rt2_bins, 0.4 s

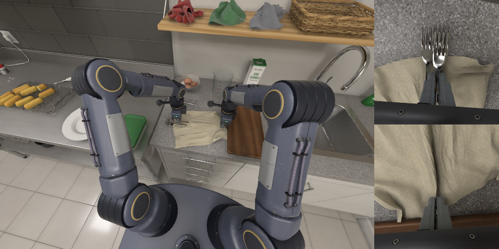R 519 -89 22, 0 0 -100, 100 0 0, 2. L 503 157 22, 0 0 -100, 99 11 0, 5. Base. Head 11 54. Camera 46 15 635, 58 12 -81, 20 -98 0

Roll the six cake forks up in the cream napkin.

0 128 128 128 128 128 128 255 128 135 130 128 128 128 248 128 128 128 128 128
